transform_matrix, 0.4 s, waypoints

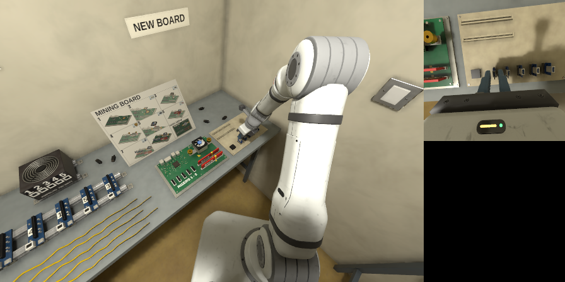R 573 118 61, 20 25 -95, 78 -63 0, 16. Base. Head 11 51. Camera -1 165 694, 62 12 -78, 20 -98 0
matrix: 0.599 0.776 0.196 0.573 0.736 -0.630 0.246 0.118 0.315 -0.003 -0.949 0.061; gripper: 0.016
base: 0.000 0.000 0.000
head: 0.199 0.887

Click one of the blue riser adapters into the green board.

matrix: 0.599 0.776 0.198 0.571 0.739 -0.630 0.238 0.119 0.309 0.003 -0.951 0.035
